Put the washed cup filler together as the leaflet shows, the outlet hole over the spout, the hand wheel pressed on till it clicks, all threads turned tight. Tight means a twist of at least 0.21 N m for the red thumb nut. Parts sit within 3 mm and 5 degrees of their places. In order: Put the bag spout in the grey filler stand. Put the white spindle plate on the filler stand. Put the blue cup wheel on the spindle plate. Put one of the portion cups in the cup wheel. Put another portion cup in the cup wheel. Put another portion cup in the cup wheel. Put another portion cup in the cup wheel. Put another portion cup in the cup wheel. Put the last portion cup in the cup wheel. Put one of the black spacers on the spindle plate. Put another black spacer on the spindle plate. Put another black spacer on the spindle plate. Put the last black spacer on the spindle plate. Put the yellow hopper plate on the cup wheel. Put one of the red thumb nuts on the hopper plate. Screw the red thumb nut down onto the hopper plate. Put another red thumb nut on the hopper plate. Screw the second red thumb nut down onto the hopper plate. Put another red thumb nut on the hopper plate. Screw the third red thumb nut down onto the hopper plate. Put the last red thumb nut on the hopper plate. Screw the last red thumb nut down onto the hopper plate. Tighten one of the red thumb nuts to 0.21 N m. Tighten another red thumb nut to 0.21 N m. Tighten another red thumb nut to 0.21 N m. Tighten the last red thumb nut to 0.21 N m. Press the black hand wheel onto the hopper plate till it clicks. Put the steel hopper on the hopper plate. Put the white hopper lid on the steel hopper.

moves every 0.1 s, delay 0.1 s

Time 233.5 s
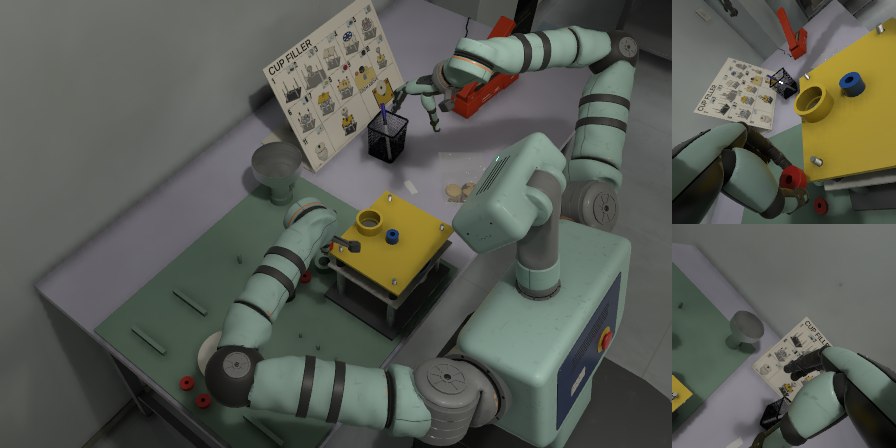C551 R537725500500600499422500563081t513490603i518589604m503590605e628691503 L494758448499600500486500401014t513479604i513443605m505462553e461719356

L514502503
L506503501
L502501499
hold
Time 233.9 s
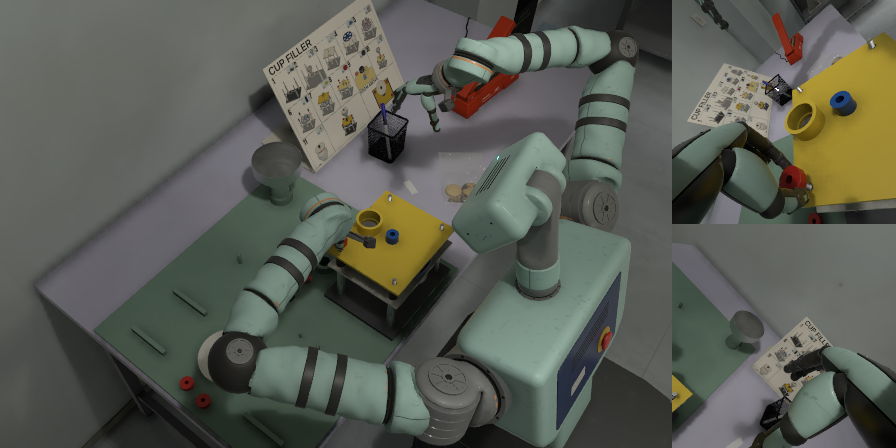C551 R537725500500600499422500563081t513490603i518589604m503590605e628691503 L499759449499600500485500401014t513479604i513443605m505462553e462718361

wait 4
L500499499
hold
hold
hold
L501500498501500500500
L501501498
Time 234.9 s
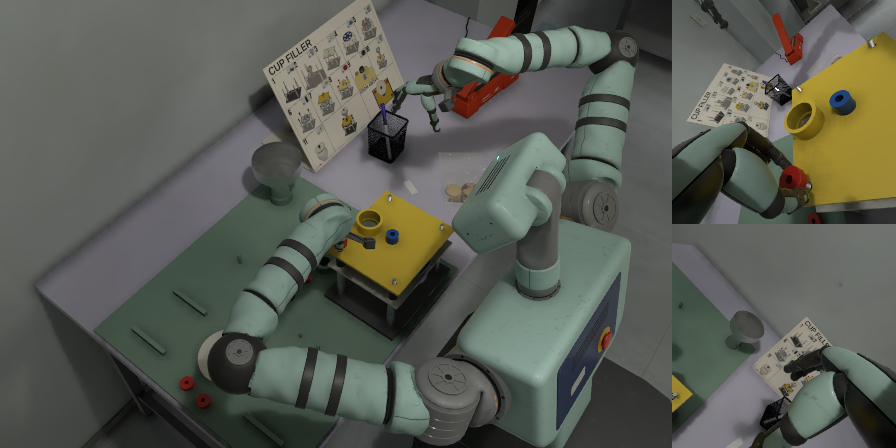C551 R537725500500600499422500563081t513490603i518589604m503590605e628691503 L499759449500600500485500401014t513479604i513443605m505462553e462718361

L501502498501500499500
L501503499
L501504499
L501504499
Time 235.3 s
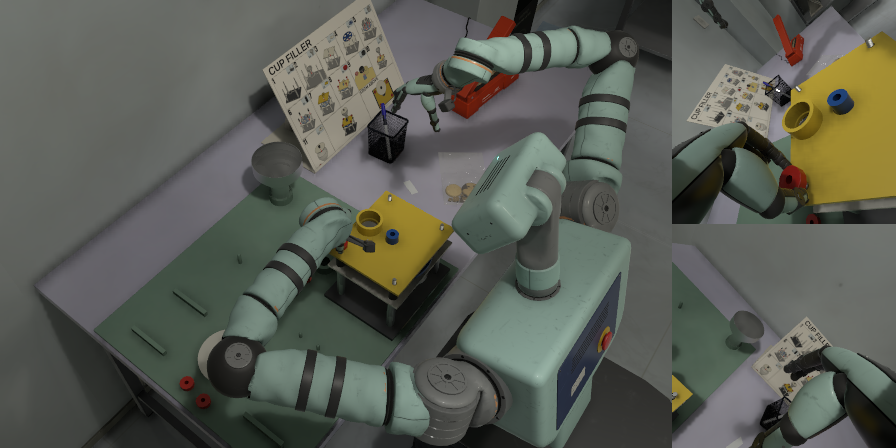C551 R537725500500600499422500563081t513490603i518589604m503590605e628691503 L499761449501600501485501401014t513479604i513443605m505462553e461719360

L500504499
L500503499
L501501498
L501500498
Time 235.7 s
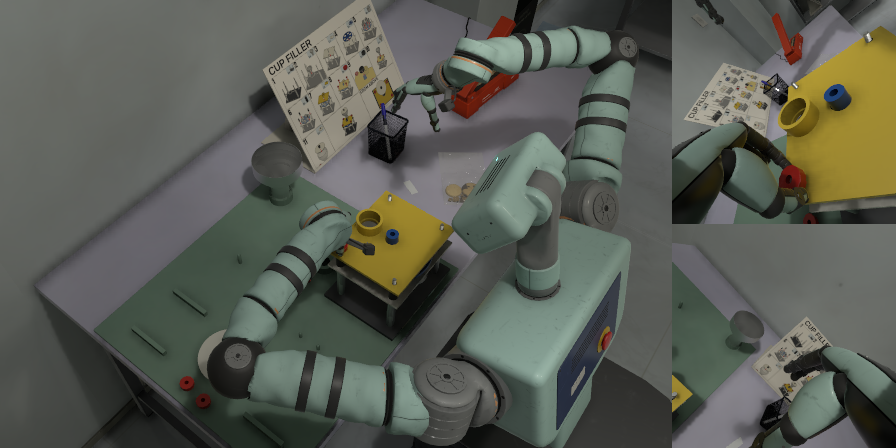C551 R537725500500600499422500563081t513490603i518589604m503590605e628691503 L499763449501600501485501401014t513479604i513443605m505462553e461721360

hold
hold
L500500501t501496499i501505499
L499500503t500501500i500501500
L499500501i500498500
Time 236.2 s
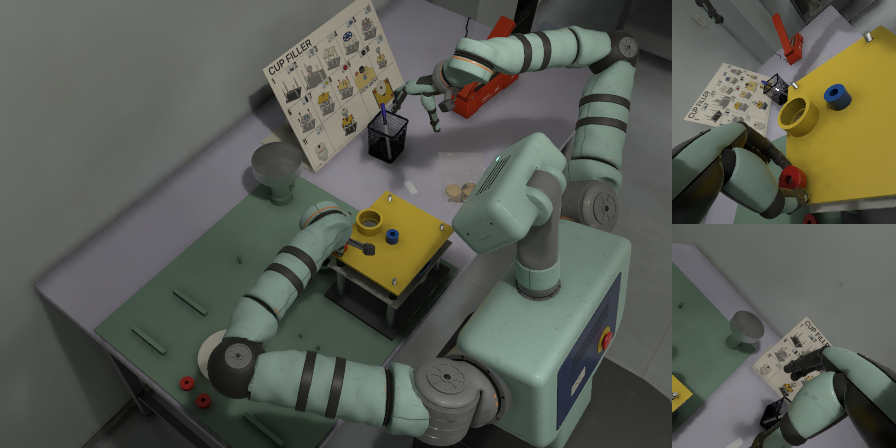C551 R538724500500600499422500563081t513490603i518589604m503590605e628691503 L499763449501600501485501401015t513480604i513444605m505462553e461721360

L500500499500500501500t499500500i500497500
L500500497t499500500i500497500
L500499496t499501500i500497500
L500498496t500508500i500492500m500501503
